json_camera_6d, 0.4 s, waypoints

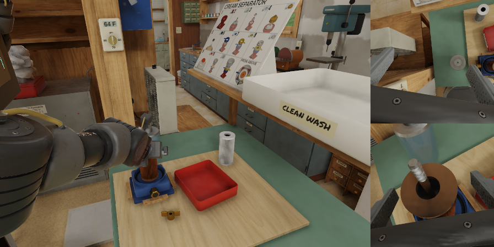R -122 95 708, 0 20 98, 100 -3 0, 110. L -163 -417 708, 42 63 65, 4 70 -71, 110. Base. Camera 521, -3 -91 -42
{"right": {"position": [-0.122, 0.095, 0.708], "rotation": [-0.031, -0.978, 0.205, 1.000, -0.031, 0.003], "gripper": 0.110}, "left": {"position": [-0.163, -0.417, 0.708], "rotation": [0.907, -0.322, -0.270, 0.039, 0.703, -0.710], "gripper": 0.110}, "base": [0.000, 0.000, 0.000]}

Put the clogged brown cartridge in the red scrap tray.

{"right": {"position": [-0.121, 0.094, 0.708], "rotation": [-0.031, -0.978, 0.204, 1.000, -0.031, 0.004], "gripper": 0.070}, "left": {"position": [-0.163, -0.417, 0.708], "rotation": [0.907, -0.323, -0.270, 0.039, 0.703, -0.710], "gripper": 0.110}, "base": [0.000, 0.000, 0.000]}
